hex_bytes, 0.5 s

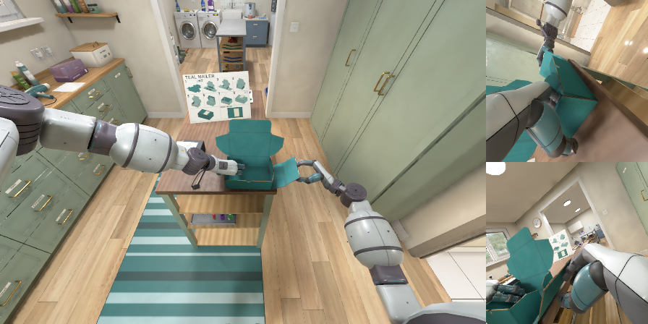R 247 646 534, -90 38 20, 8 -31 95, 27, tips 21 34 153, 29 81 154, 6 82 155. L -66 670 569, 3 80 60, -100 2 2, 57, tips 21 -19 153, 31 -97 154, 6 -96 154. Base. Head 0 47. Camera 1547, 0 73 68, 100 0 0

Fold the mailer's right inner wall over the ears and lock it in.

9178B986F8AA76141FC3980080080080A80D80A80080080080080080080080080089D8008008007F57D080A800800800800800800800800
